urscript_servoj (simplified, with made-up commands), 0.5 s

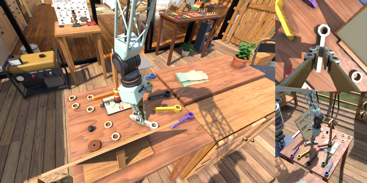R joints 1 52 106 -17 33 -25, 720 -63 31, -19 -16 -97, -63 78 0, 13. Torso joints 148. Base. Camera 350 144 617, 66 -32 -68, -41 -91 3
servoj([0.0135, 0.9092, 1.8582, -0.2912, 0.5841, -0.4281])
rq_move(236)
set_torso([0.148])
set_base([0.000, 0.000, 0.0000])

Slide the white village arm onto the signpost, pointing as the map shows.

servoj([0.0431, 0.8858, 1.8693, -0.2981, 0.5919, -0.4530])
rq_move(255)
